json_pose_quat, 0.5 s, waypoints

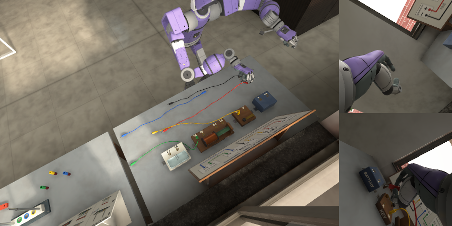R 586 46 135, 62 -22 -75, 75 45 49, 2, tips 18 34 106, 19 57 108, 7 45 63, -10 43 56. L 553 370 245, 50 40 -77, -87 16 -47, 14, tips 17 -27 107, 18 -67 108, 6 -44 74, -10 -40 66. Base. Camera 1036 -616 1158, -45 12 -88, 46 88 -12
{"right": {"position": [0.586, 0.046, 0.135], "rotation": [0.342, 0.519, 0.779, 0.087], "gripper": 0.002, "thumb": [0.018, 0.034, 0.106], "index": [0.019, 0.057, 0.108], "middle": [0.007, 0.045, 0.063], "ring": [-0.010, 0.043, 0.056]}, "left": {"position": [0.553, 0.370, 0.245], "rotation": [0.338, -0.647, 0.684, -0.027], "gripper": 0.014, "thumb": [0.017, -0.027, 0.107], "index": [0.018, -0.067, 0.108], "middle": [0.006, -0.044, 0.074], "ring": [-0.010, -0.040, 0.066]}, "base": [0.000, 0.000, 0.000]}

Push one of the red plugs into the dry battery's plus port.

{"right": {"position": [0.620, 0.133, 0.144], "rotation": [0.436, 0.402, 0.806, -0.008], "gripper": 0.001, "thumb": [0.019, 0.040, 0.103], "index": [0.019, 0.050, 0.104], "ring": [-0.010, 0.042, 0.056]}, "left": {"position": [0.552, 0.370, 0.245], "rotation": [0.337, -0.646, 0.684, -0.027], "thumb": [0.017, -0.026, 0.107], "ring": [-0.010, -0.040, 0.065]}}
